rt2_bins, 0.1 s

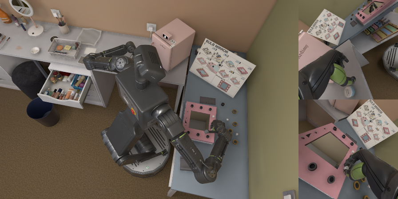R 382 -322 69, 1 3 -100, 64 76 3, 6, tips 14 35 124, 23 57 125, 6 57 124, -10 43 56, -22 42 51. L 254 339 137, -1 0 -100, -78 63 0, 37, tips 15 -12 124, 15 -82 125, 6 -44 74, -9 -41 66, -21 -39 60. Base. Camera -281 -530 1441, 27 41 -87, 84 -55 0

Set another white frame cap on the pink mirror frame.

0 129 128 125 128 128 128 255 128 128 128 128 128 128 128 128 128 128 128 128 128 128 128 128 128 128 128 128 128 158 128 128 128 128 128 128 128 128 128 128 128 128 128 128 128 128 128 128
